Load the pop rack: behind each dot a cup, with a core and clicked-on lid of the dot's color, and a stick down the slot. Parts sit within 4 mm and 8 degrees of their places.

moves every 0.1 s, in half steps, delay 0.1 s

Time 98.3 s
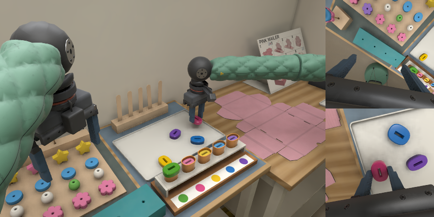C532 R532634449500600500425500434037e660578444 L455581339500600500553500585110e471543214

R489460434500462500500
R487468432500460500500
R489472434500460500500
R487474432499458498500
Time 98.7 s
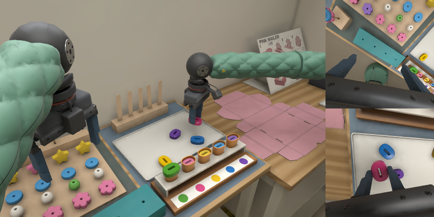C532 R529627436500600500446500416037e657576444 L455581339500600500553500585110e471543214

R487474432499460498500
R486476431500460500500
R489478431500460500500
R490480433500460500500e461496494
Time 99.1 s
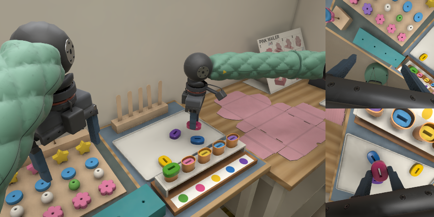C532 R527622423500600500473500404037e652575444 L455581339500600500553500585110e471543214

R489482434498460501500
R487482432498460501500
R489484431500460500500
R487484432500460500500
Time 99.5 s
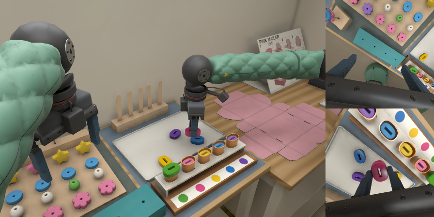C532 R524619409500600500502500400037e647574443 L455581339500600500553500585110e471543214

R487486432500460500500
R489490431500458500500
R489492431500460500500
R489494434500460500500
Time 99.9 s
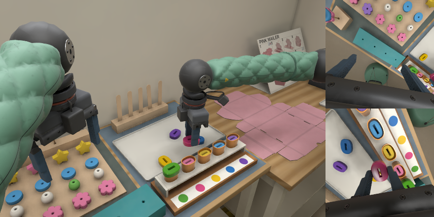C532 R521617395500600500532500405037e639574441 L455581339500600500553500585110e471543214

R488498437500462500500
R492508449500470500500
R494514462500480500500
R498510484500490500500
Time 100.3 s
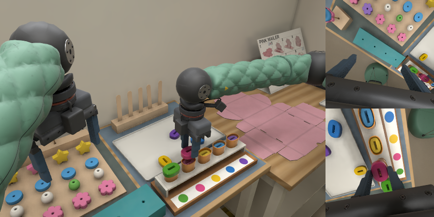C532 R519619383500600500554500416037e632575439 L455581339500600500553500585110e471543214

R501502494
hold
hold
R500504497500504500500
R500512497500506500500
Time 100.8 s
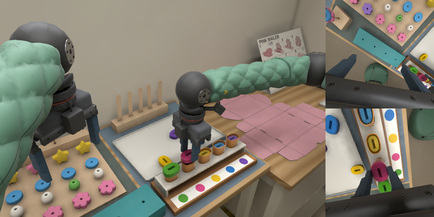C532 R519620382500600500556500417037e631576439 L455581339500600500553500585110e471543214

R500516497
R502516499
R502518499
R502518499
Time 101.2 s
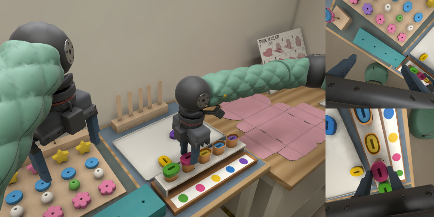C532 R518623382500600500554500416037e631578438 L455581339500600500553500585110e471543214

R500518497
R502524499
R502524499
hold
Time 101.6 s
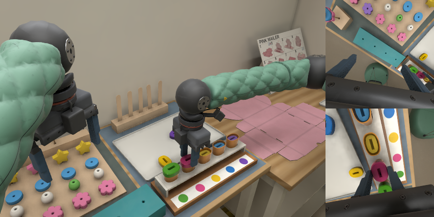C532 R518625382500600500554501416037e631578438 L455580338500600500553500585110e471543214

R502514499
R502504499
hold
hold
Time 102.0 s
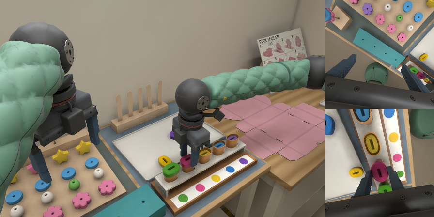C532 R518625382500600500554500416037e631578438 L455581339500600500553500585110e471543214

hold
R503496498
hold
hold
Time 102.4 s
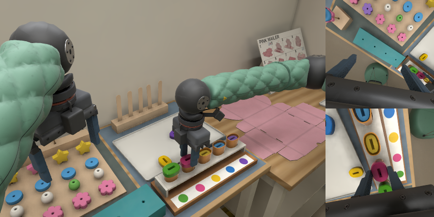C532 R518624382500600500554500416037e631578438 L455581339500600500553500585110e471543214

hold
hold
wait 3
R502496499500500500516
hold
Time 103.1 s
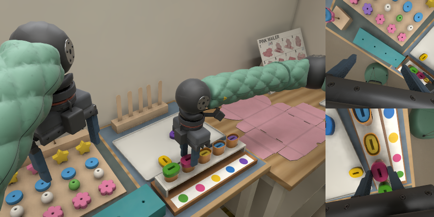C532 R518624382500600500554500416037e631578438 L455580339500600500553500585110e471543214

hold
hold
R500494497
R500480497
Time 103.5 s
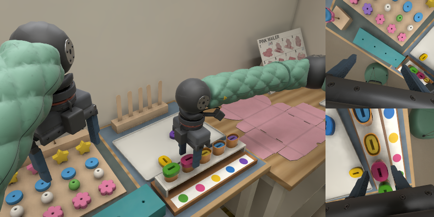C532 R519624382500600500554500416053e632578438 L455581339500600500553500585110e471543214

R499468498500496500500
R495468504500486500500
R493480508500476500500
R488486511500468500500
